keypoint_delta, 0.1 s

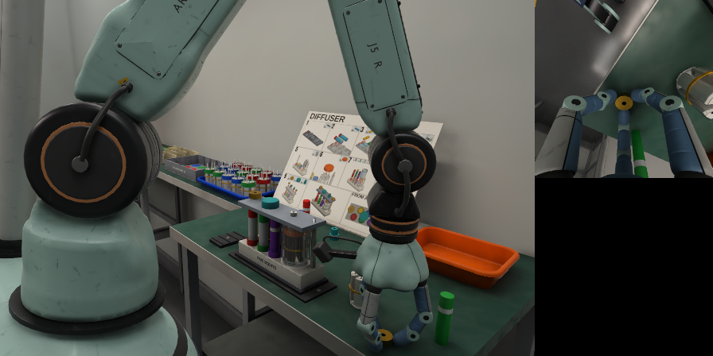R 164 345 460, 0 100 0, 70 0 71, 25, tips 0 -20 147, 18 10 147, -17 10 146. Base. Camera 360, 0 25 97, 100 0 0

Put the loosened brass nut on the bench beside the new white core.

R500500500497501497503501503t500498500i501501500m499501500
